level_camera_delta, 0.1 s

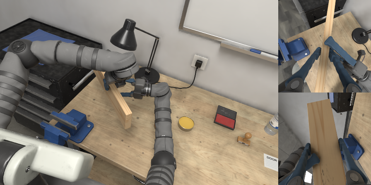R -76 688 722, -100 0 8, 0 100 0, 102. L -68 649 683, -24 85 47, 89 0 46, 27. Camera 891, 6 71 70, 100 -9 0

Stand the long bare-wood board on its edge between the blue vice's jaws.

R499500500500500500522 L500500500500500500473
